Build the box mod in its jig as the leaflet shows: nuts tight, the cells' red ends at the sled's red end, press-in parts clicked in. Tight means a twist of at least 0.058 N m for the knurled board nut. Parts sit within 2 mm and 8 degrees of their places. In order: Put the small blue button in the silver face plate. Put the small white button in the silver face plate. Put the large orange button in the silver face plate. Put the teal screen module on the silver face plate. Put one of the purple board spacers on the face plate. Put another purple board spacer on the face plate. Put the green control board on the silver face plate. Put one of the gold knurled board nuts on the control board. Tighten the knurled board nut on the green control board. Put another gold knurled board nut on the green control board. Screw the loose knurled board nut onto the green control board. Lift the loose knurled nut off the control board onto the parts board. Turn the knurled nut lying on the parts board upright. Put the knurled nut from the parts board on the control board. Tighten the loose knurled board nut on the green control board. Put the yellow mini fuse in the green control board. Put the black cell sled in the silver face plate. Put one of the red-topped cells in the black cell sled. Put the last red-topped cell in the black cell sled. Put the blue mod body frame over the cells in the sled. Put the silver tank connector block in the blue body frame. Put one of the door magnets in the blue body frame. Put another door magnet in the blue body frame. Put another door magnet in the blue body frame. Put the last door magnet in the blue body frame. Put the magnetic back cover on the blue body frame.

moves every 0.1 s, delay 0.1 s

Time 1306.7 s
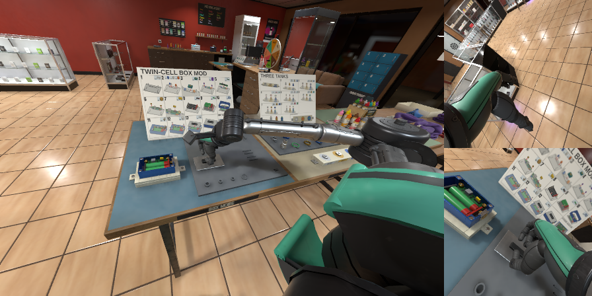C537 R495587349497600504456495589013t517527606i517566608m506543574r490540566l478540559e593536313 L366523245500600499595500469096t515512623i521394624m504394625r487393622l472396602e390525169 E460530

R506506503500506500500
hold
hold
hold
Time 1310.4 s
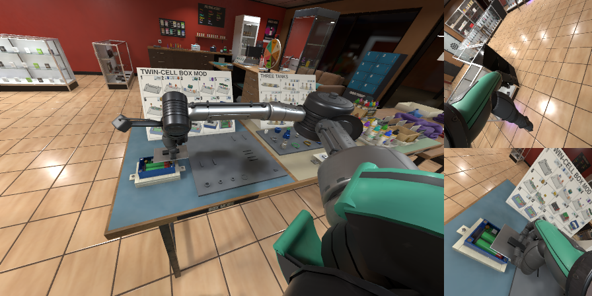C537 R463577339498600504466495594004t517533606i518560608m507545563r490542556l478542551e555529330 L366523245500600499595500469096t515512623i521394624m504394625r487393622l472396602e390525169 E460530

R482507492
R491507496
hold
R500501500
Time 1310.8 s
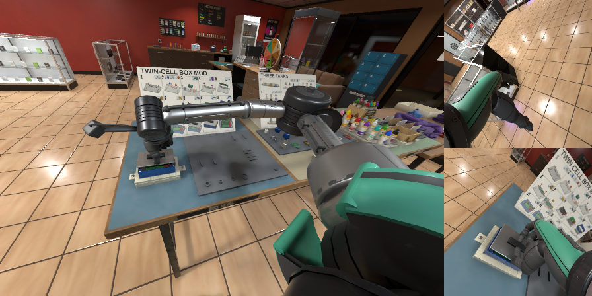C537 R456579336498600504466495594004t517533606i518560608m507545563r490542556l478542551e550529330 L366522245500600499595500469096t515512623i521394624m504394625r487393622l472396602e390525169 E460530

hold
hold
hold
hold
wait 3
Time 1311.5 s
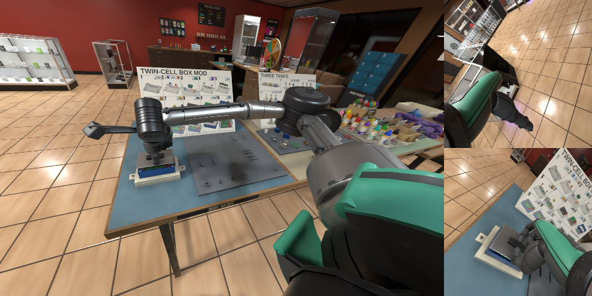C537 R456580336498600504466495594004t517533606i518560608m507545563r490542556l478542551e550529330 L366522245500600499595500469096t515512623i521394624m504394625r487393622l472396602e390525169 E460530

R500500500
R501502500498498501500
R501504500497498501500
R501504500
R500503499
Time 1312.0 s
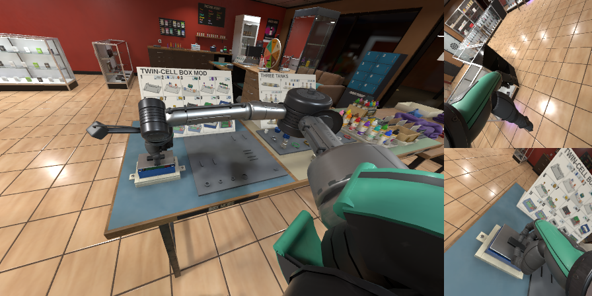C537 R456581336497600502464497593004t517533606i518560608m507545563r490542556l478542551e551529330 L366522245500600499595500469096t515512623i521394624m504394625r487393622l472396602e390525169 E460530

R500503499
R500503500
R501502500
R501502500
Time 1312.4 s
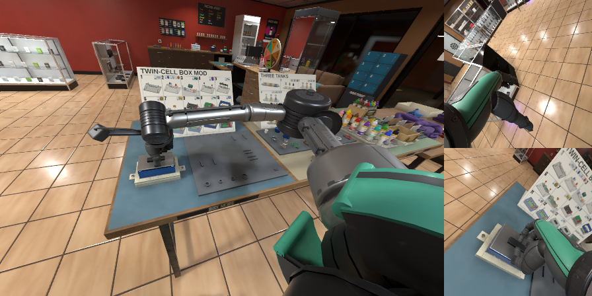C537 R456582336497600502464497593004t517533606i518560608m507545563r490542556l478542551e551530330 L366522245500600499595500469096t515512623i521394624m504394625r487393622l472396602e390525169 E460530

hold
R500501500
R500501500
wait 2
R500503500
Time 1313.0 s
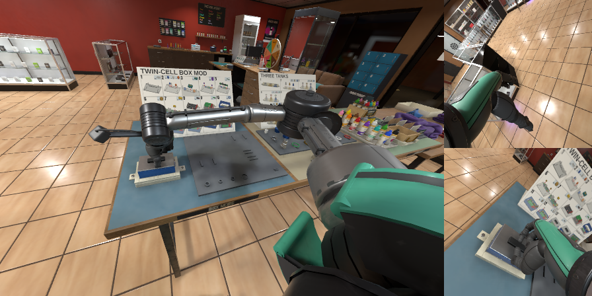C537 R456583336497600502464497593004t517533606i518560608m507545563r490542556l478542551e551531330 L366522245500600499595500469096t515512623i521394624m504394625r487393622l472396602e390525169 E460530

R500504500
R500504500
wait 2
R500502500
R500501500t500508496i501492496r500501500
Rt500503499i501497499
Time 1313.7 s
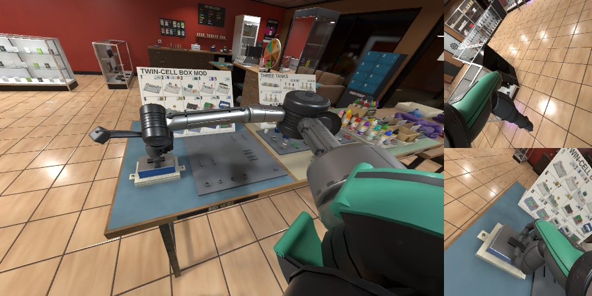C537 R456583336496600502464497593004t517533606i518560608m507545563r490542556l478542551e551531330 L366523245500600499595500469096t515512623i521394624m504394625r487393622l472396602e390525169 E460530

Rt500499500i500501500r500499500
Rt500498500r500499500
Rt500497500i499502500
Rt500497500i499503500
Rt500495501i499505501
Rt500495501i499505500
Ri499505501
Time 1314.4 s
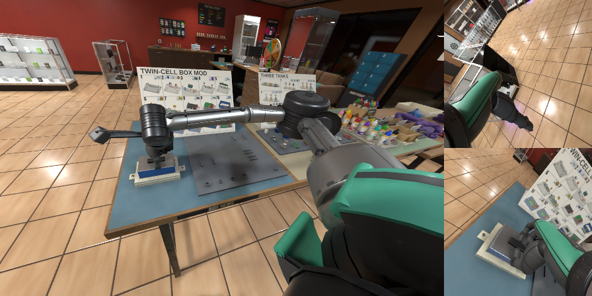C537 R456584336497600502464497593009t517530605i518563607m507545563r490542556l478542551e551531330 L366522245500600499595500469096t515512623i521394624m504394625r487393622l472396602e390525169 E460530

Rt500497500
hold
hold
Rt500499501i500501500m500499511r500499510l501497509
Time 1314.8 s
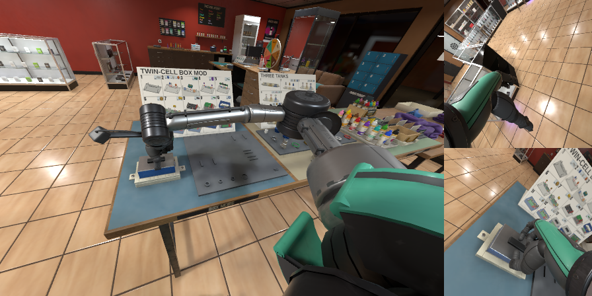C537 R456583336497600502464497593015t517526605i517567607m507545563r490542556l478542551e551531330 L366522245500600499595500469096t515512623i521394624m504394625r487393622l472396602e390525169 E460530

Rt500503500i501497499m500499510r500499509l501498508
Rt500506499i501493498m500500505r500500504l501499504
R501499500t500508498i501491497m500500497r500500497l501500497
R501490500t500499501i499503501m500500503r500500502l500500501
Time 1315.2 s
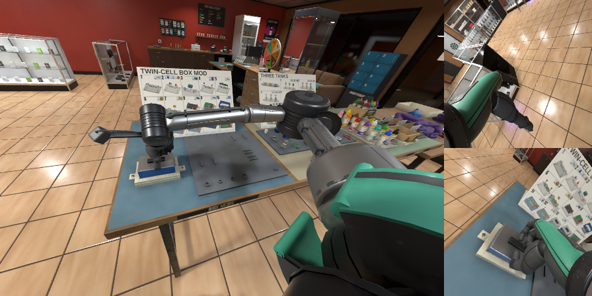C537 R456584336497600502464497593009t517529605i518562606m507544571r490541563l479539558e551531330 L366522245500600499595500469096t515512623i521394624m504394625r487393622l472396602e390525169 E460530

R502478499t500494502i499508502m500499503r500499503l500500502
R506465495t499487502i498515502m500500504r500500504l500500502
R512460489t498488502i498514502l500500501e511483497
R518460484t498489502l500500501
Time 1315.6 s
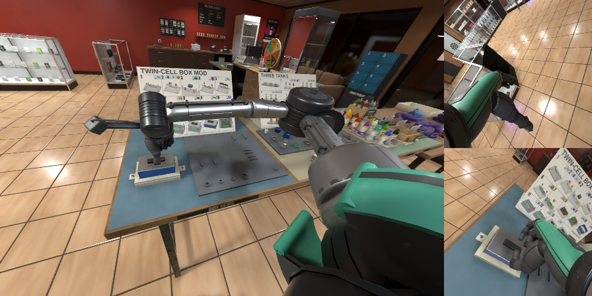C537 R458573335496600502464497593020t517522607i517572608m507543574r490540566l479539558e554526329 L366522245500600499595500469096t515512623i521394624m504394625r487393622l472396602e390525169 E460530

R523464481
R524471480t500497501
R522477481
R518485485
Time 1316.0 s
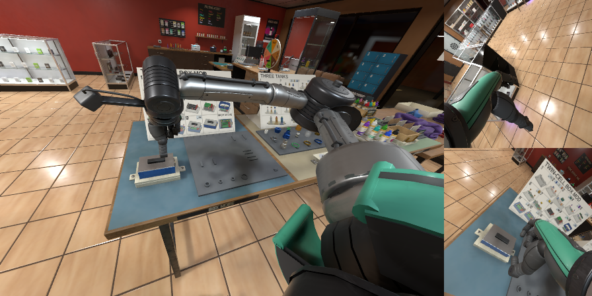C537 R466561328496600502464497593032t515514608i516579609m507543574r490540566l479539559e559523328 L366523245500600499595500469096t515512623i521394624m504394625r487393622l472396602e390525169 E460530

R513490489
R507495493
hold
hold
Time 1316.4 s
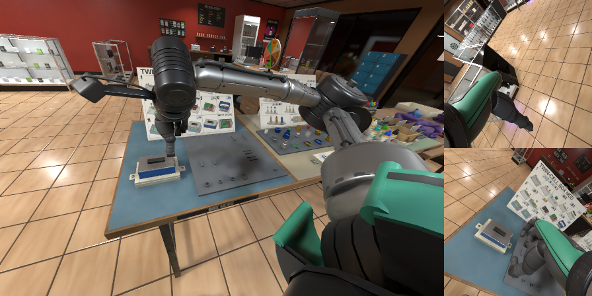C537 R472556323496600502464497593032t516514609i516579609m507543574r490540566l479539559e562522327 L366523245500600499595500469096t515512623i521394624m504394625r487393622l472396602e390525169 E460530

hold
hold
hold
hold
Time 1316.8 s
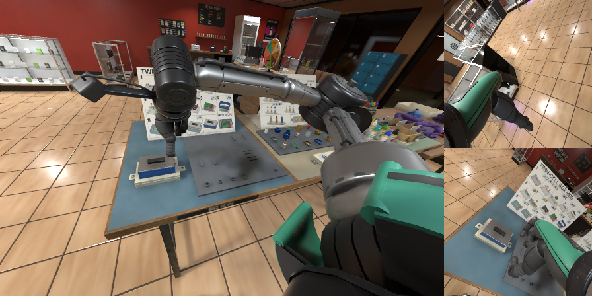C537 R472557323497600502464497593032t516514609i516579609m507543574r490540566l479539559e562522327 L366523245500600499595500469096t515512623i521394624m504394625r487393622l472396602e390525169 E460530

hold
hold
hold
hold
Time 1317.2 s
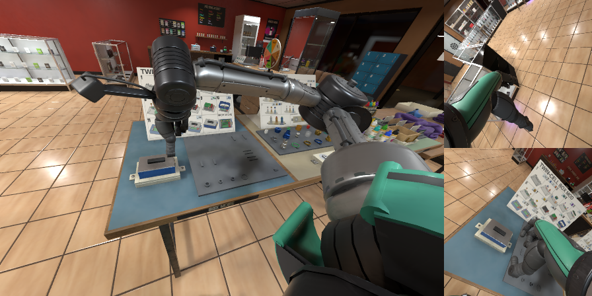C537 R472557323497600502464497593032t516514609i516579609m507543574r490540566l479539559e562522327 L366523245500600499595500469096t515512623i521394624m504394625r487393622l472396602e390525169 E460530

hold
hold
hold
hold
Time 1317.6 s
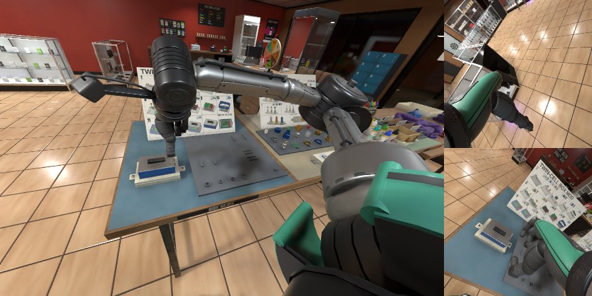C537 R472557323497600502464497593032t516514609i516579609m507543574r490540566l479539559e562522327 L366523245500600499595500469096t515512623i521394624m504394625r487393622l472396602e390525169 E460530

done
